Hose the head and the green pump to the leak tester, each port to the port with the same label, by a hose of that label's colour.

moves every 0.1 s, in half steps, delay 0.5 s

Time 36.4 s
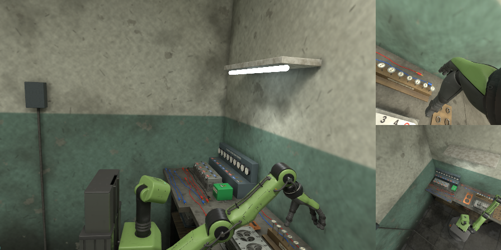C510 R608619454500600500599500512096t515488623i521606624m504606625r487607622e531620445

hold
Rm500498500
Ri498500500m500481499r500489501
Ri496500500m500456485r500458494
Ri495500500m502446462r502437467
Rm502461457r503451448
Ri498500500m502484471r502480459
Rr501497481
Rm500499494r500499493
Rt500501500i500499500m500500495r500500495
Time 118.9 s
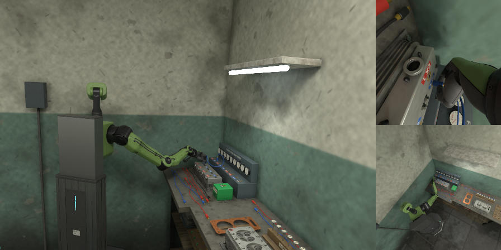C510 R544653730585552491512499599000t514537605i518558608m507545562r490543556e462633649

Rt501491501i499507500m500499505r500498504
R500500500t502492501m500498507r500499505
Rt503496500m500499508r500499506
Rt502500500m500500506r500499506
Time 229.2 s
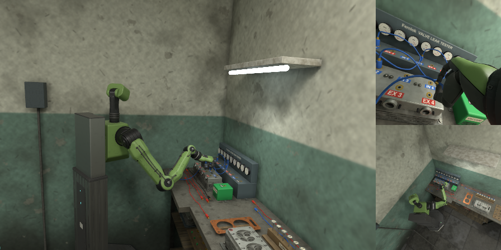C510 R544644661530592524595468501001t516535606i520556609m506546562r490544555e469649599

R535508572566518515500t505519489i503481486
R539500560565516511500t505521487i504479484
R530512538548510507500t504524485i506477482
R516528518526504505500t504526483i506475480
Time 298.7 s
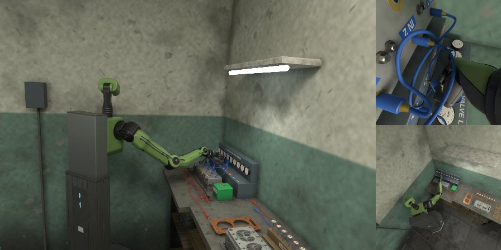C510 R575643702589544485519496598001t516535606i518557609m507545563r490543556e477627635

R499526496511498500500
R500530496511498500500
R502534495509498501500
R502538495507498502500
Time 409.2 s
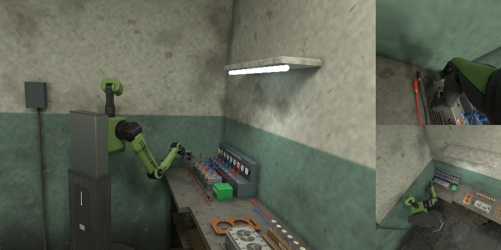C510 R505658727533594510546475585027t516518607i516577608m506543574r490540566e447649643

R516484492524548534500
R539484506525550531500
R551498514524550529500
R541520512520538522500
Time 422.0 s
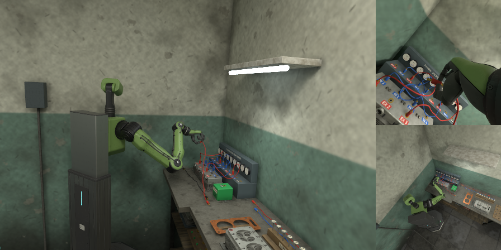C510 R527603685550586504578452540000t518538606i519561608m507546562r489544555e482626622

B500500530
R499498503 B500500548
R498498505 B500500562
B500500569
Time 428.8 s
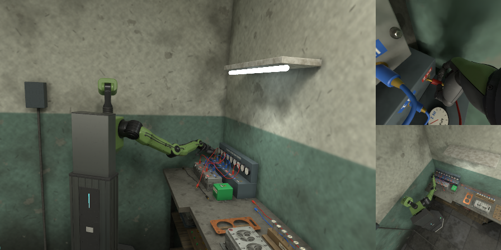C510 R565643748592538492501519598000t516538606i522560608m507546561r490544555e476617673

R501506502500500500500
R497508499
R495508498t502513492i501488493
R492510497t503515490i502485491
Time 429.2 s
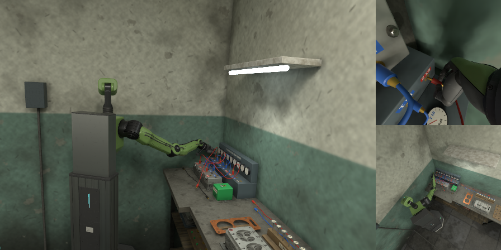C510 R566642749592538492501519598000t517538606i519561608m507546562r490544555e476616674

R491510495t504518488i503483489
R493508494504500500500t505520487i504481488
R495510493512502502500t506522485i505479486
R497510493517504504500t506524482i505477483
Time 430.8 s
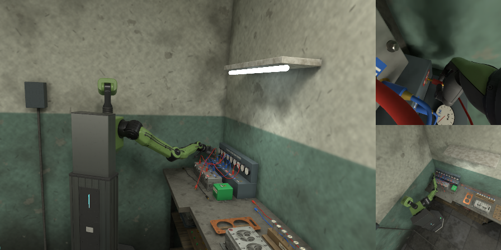C510 R564643747590543499503496600000t516539606i518561608m507546562r490544556e477622666

R499476498501500497500t505522484i505479485
R499480498t504518488i504482489m500500499r500500499
Rt503514491i503486491m500500498
R501496502t503511494i502489494m500500499
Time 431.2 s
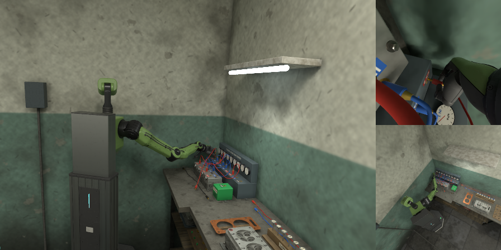C510 R564643747590543498503497600000t516539606i518561608m507546562r490544556e477622665

hold
R500498500m500500501
hold
R500500500497500499500
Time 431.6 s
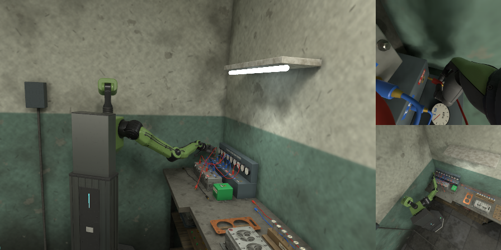C510 R563639747591542499503496600000t517538606i518560608m507546562r490544555e478621665

R505506502486500497500
R509510507474498495500
R512512508470496495500
R510512509473496496500
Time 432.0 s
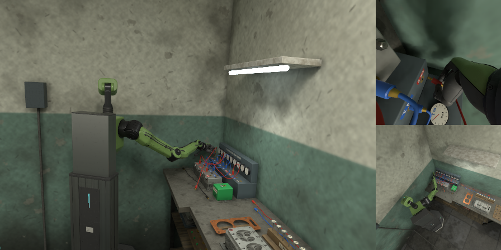C510 R564639747591542498504496600000t518538606i518560608m507546561r490544555e478621665

R506510504484498498500
R503508501494498500500
R500508500
R498504501
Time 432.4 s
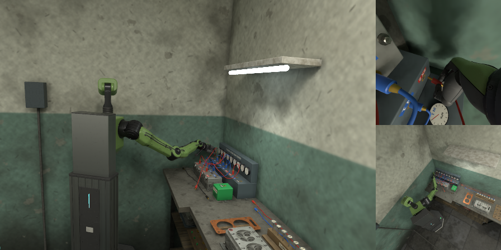C510 R565640748592540495503508600000t518538606i518560608m507546562r490544555e477619670

Rt501513492i502488493m500499501r500500501
R499506498t502515490i503486491
Rt503518488i504483489
Rt503520487i504481488
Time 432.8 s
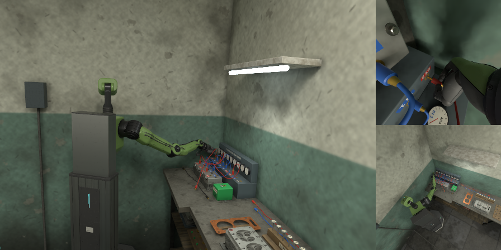C510 R567642749592538492501518598000t518538606i518560608m507546562r490544555e476616673

R500504500t504522485i505479486
Rt504524483i505477484
hold
R497504497
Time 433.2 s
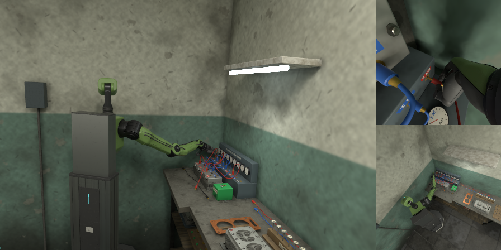C510 R566642749592538493501518598000t517538606i518560608m507545563r490544555e476617673

R492506497
R491506495
R491506495
R494502496508502503500t505522484i505478484
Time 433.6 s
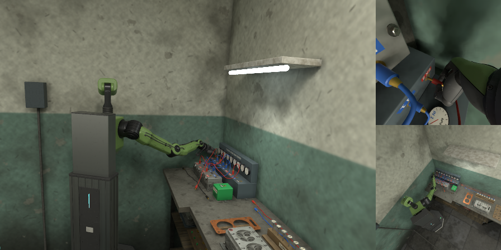C510 R566643749592538493501518598000t517538606i518561608m507545563r490544556e476617673

R495504493516504507500
R495506493520506507500t505523482i505477483
R495506493518506508500
R497506497511504506500
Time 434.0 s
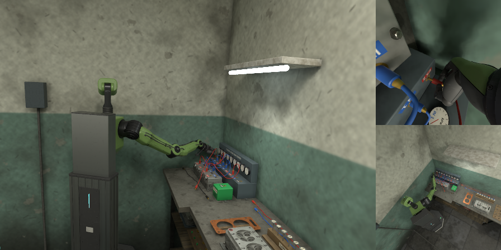C510 R565643748592538493501518598000t517539606i518561608m507545563r490544556e476618671

hold
R496506500
hold
hold
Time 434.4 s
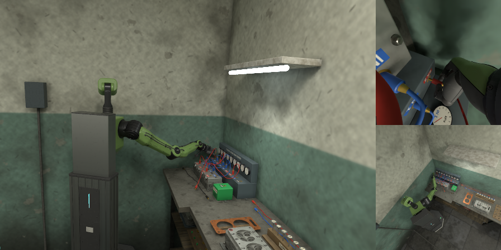C510 R564643747591542494503507600000t517539606i518561608m507545563r490544556e477620668

hold
hold
hold
R497508499500508511500t506524481i506476481
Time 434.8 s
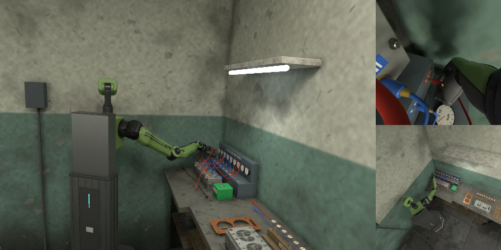C510 R564644747590544494504504600000t517539606i518561608m507545563r490544556e477620668

R497512499501514519500t506525480i506475480
R496516500504510516500
R495520498507504506500
R496526495509500501500
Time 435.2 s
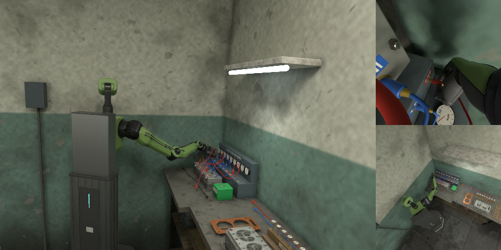C510 R564644747590544494504504600000t516539606i518561608m507545563r490544556e477620668

R499528496511498500500
R499532496510498503500
R499538496510498503500
R500540496508498503500
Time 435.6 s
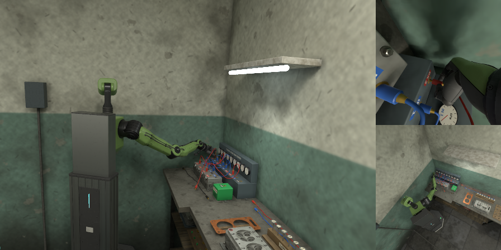C510 R564645747586551491510501599000t516539606i518561608m507545563r490544556e477619670

R502540495505498502500
R502538495508498503500
R498540494510498504500
R500534496508498503500
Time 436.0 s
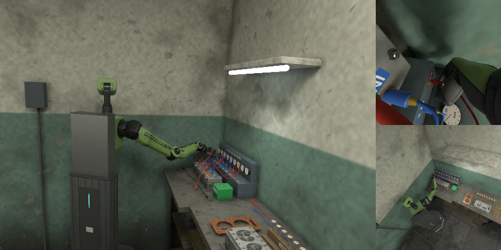C510 R564646746586550497509491599000t515539606i518562608m507545563r490544556e477621667

R500532496499498503500
R506532498486502503500
R508534499478504504500
hold
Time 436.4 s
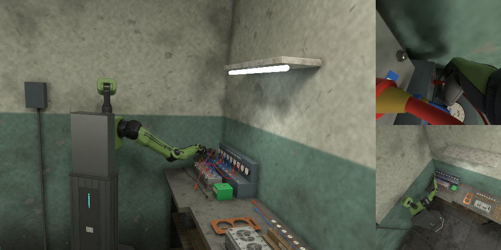C510 R563648746586550502507483598000t513540605i518562608m507545563r490544556e477623664

R506534498494500502500
R505534496
R505534496499500503500
hold
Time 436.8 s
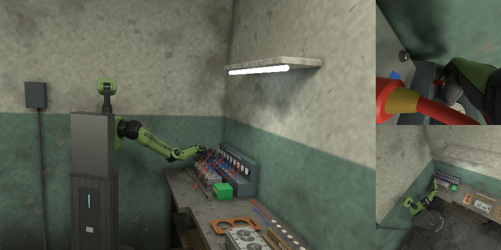C510 R563648746586550500508487599000t513540605i518563608m507545563r490544556e477622666

hold
R504524499486502503500
R503514501478504504500
R503506503476504505500
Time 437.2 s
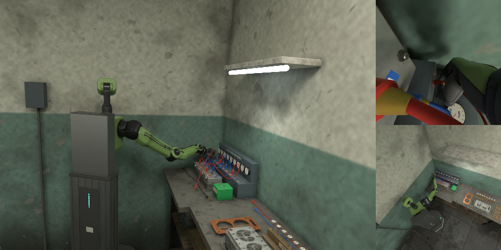C510 R563648746587550500507487599000t513540604i518563608m507545563r490544556e477622666

R501498504478504504500
R501494502486502501500
R501494502t506525481i506473481
hold
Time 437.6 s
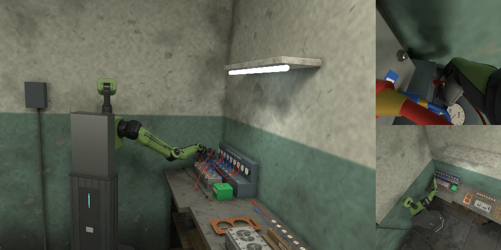C510 R564648746586551496509493599000t514540605i518562608m507545563r490544556e476621668

hold
Rt503514491i503485492
Rt500500499i500499500
Rt499499500i499501500
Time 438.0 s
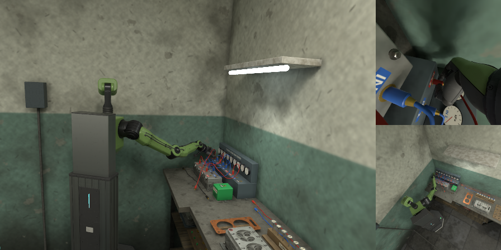C510 R564647747585551490510503599000t516540605i518562608m507545563r490544556e476619671

Rt499498500i499503500
R500498500t499497500i499504500
Rt499490501i499507499m500499503r500499502
Rt500489501i499504499m500499506r500497506
Rt501493501i500501500m500500506r500497506
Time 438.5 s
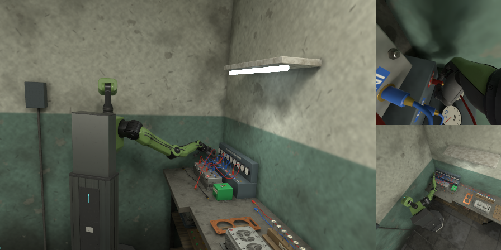C510 R564647747585551490510503599000t517538606i519562608m507545563r490544556e476619671

Rt501498500m500500506r500498506
Ri500499500m500500505r500499505
R496500500m500500504
R492496501
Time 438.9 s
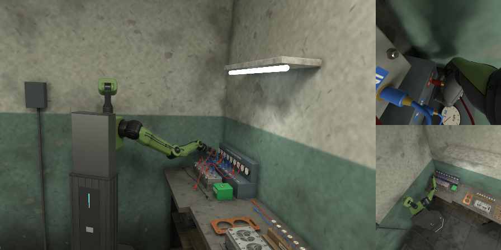C510 R564646747585551490510503599010t516531606i517568608m507544565r490543557e476619671

R481488501
R471476503
R464466501499502503500
R465456494497504503500
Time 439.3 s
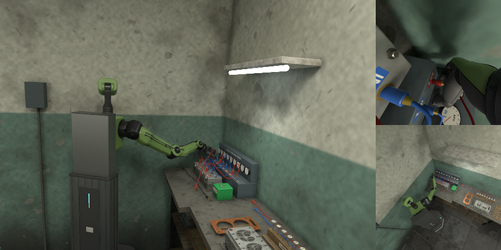C510 R564646747585551489510503599014t517527607i517568608m507544572r490540565e476619671

R465454471493514509500
R464458437488530520500
R463456422491542527500
R459450428501548530500
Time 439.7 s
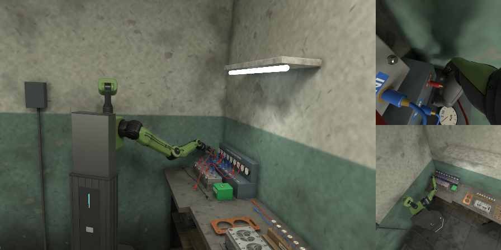C510 R559643747585552490510503599014t517527607i517568608m507544574r490540566e476621668

R456438459517546528500
R454428499533540524500
R460434518541538522500
R469456521540538525500
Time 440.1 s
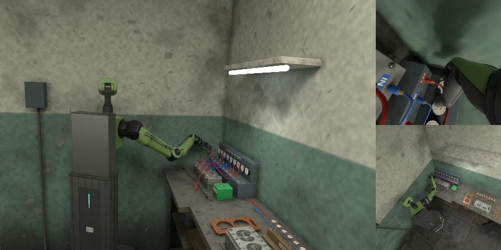C510 R552635738577558475523510597014t517527607i517568608m507544574r490540566e478621665

R483484511529536525500
R494504500516528519500
R498512494507518512500
R499508496502508506500
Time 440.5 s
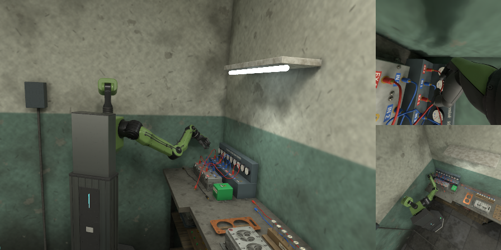C510 R542622733556576466549503587014t517527607i517568608m507544574r490540566e479616669

hold
R500500500
hold
B500500496
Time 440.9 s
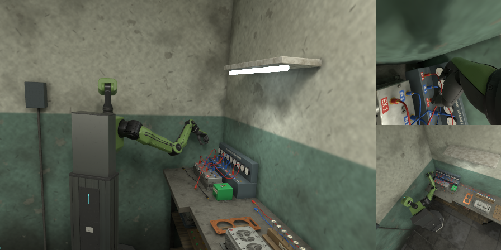C510 R538620735536588470568497574014t517527607i517568608m507544574r490540566e479613673

B500500484
B500500467
R503498497 B500500450
B500500437
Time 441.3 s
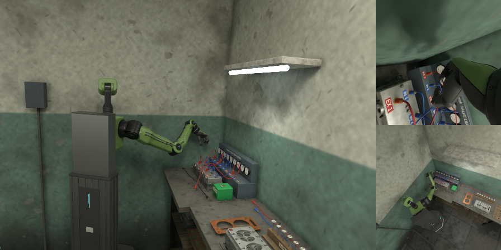C510 R538621734534589470569498572014t517527607i517568608m507544574r490540566e479613673

R503500497 B500500429
R499500498 B500500427
R499500498500500500500 B500500430
B500500438
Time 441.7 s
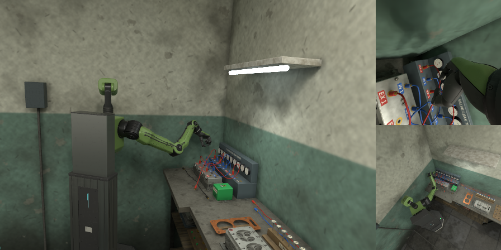C510 R546621721532589467575498567014t517527607i517568608m507544574r490540566e482613664

R498500501 B500500450
R497498503 B500500465
B500500483
B494500496
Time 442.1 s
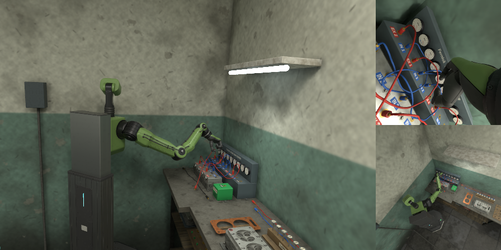C510 R562621682525589461587498550014t517527607i517568608m507544574r490540566e488613640

R498500505 B480500502
B463500501
R494494491 B450500501
B444500500
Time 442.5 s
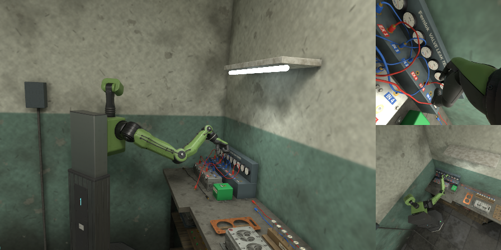C510 R567621661520589459592498540014t517527607i517568608m507544574r490540566e489613627

B444500500
B450500500
B462500500
B478500500
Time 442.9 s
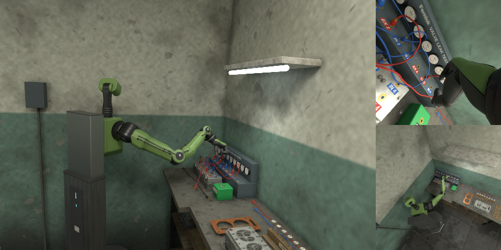C510 R560621651520589459591498540014t517527607i517568608m507544574r490540566e482613616

B493500505
B500500518
R503504507 B502500536
R498500505500500500500 B501500553
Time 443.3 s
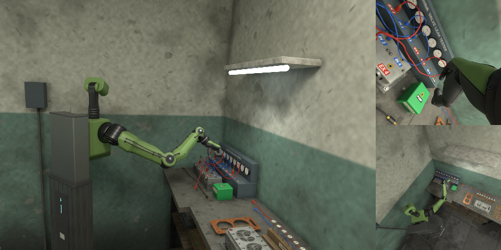C510 R548620633520589459591497540014t517527607i517568608m507544574r490540566e470613599

B500500562
B499500564
B499500558
B500500544
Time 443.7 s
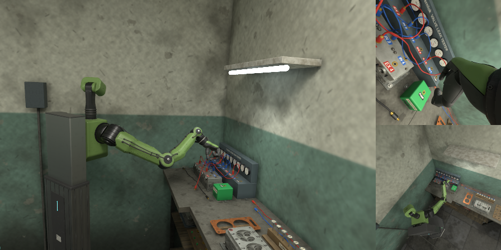C510 R546621642522589460589498545014t517527607i517568608m507544574r490540566e469613604

B500500525
R501498497
R503500497
R501500497
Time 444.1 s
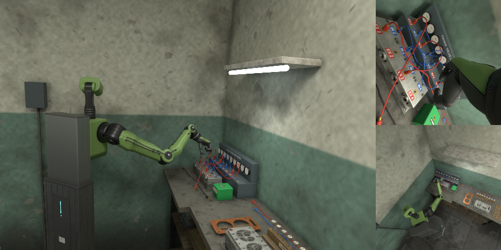C510 R534621676529589465580498560014t517527607i517568608m507544574r490540566e466613625

hold
hold
R477504485506512500500
R455514468511526500500
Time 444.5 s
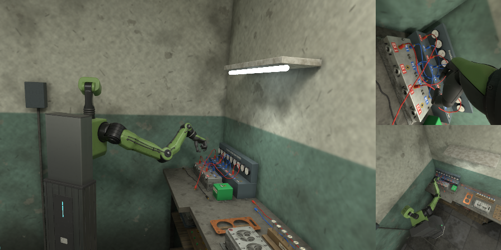C510 R531621683530589466577498563014t517527607i517568608m507544574r490540566e464613630

R439542455518538502500
R433568449519544503500
R437592450519544503500
R451602453517542504500
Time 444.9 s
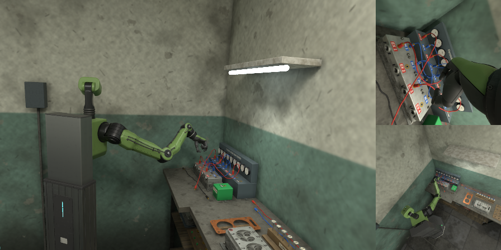C510 R529621682529590466579497561014t517527607i517568608m507544574r490540566e464614628

R466610451513542506500
R479610446511542506500
R498598436510546503500
R518582426506552500500
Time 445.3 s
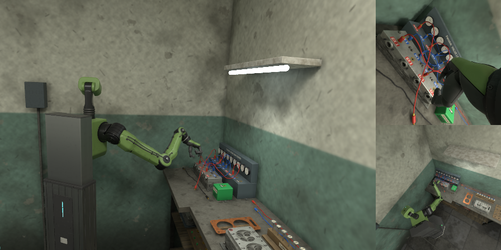C510 R516634673520594471593491536014t517527607i517568608m507544574r490540566e462624616

R543554429503558501500
R556532439498558507500
R542524464496544512500
R518532484497526514500
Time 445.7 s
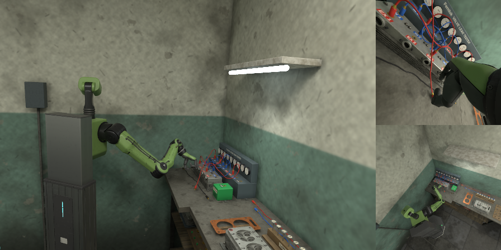C510 R511656662509597475600492505014t517527607i517568608m507544574r490540566e459631604

R502526495499510509500
hold
R499500498500500500500
hold
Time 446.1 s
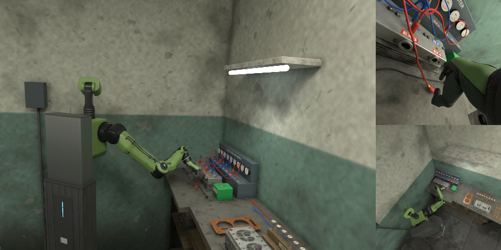C510 R520665650495597474595496468014t517527607i517568608m507544574r490540566e461628606

hold
hold
hold
hold
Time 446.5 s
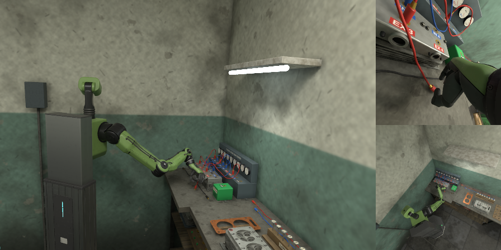C510 R520668649490596474593500463014t517527607i517568608m507544574r490540566e460628609

R500498500
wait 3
R496520501500490500500
R496540500497480499500
R495542498498482501500
R498526501500492500500
R499512503
R499506503
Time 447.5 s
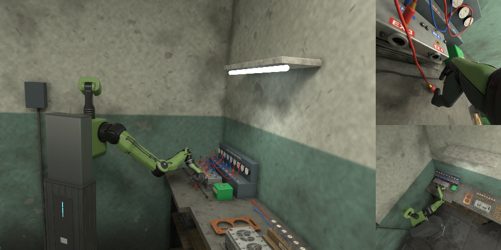C510 R520669650491596474594500466014t517527607i517568608m507544574r490540566e460629608

hold
hold
hold
R500502500
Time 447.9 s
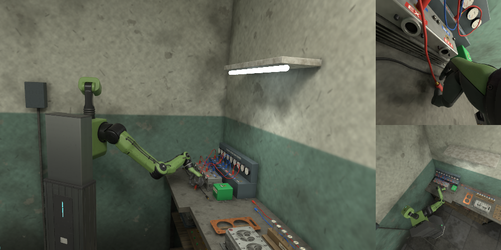C510 R519675649493596473596500473014t517527607i517568608m507544574r490540566e458631606

R500506500500500500500t501504500i501496500
Rt501505500i501495500
Ri501495500
Ri500495500
Ri500495500
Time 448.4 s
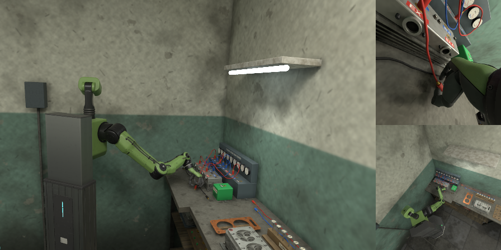C510 R519675649493596473596500473014t517527607i517568608m507544574r490540566e458631606

Rt500502500i500495500
Rt500503500i501495500
Rt500503498i501496498
Rt502513492i503488492m500500498r500501498
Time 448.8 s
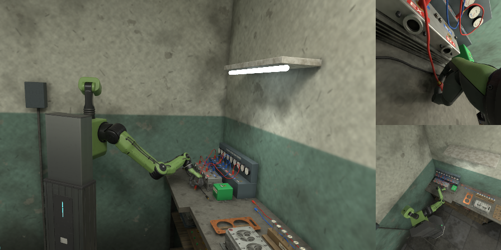C510 R519676649493596473596500473006t518531607i518562608m507544574r490540566e458631606

Rt503522486i504480485m500500497r500500497
Rt503523485i503478483m500500497r500500497
Rt504523486i501477483m500500497r500500497
Rm500500497r500500497
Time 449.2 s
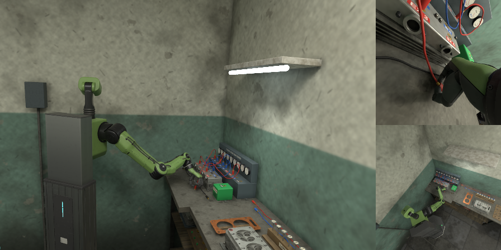C510 R519676649493596473596500473003t517533607i519558608m507544574r490540566e458631606

Rm500500497r500500497
Ri505476482m500500497r500501497
hold
R498492501m500500497r500501498
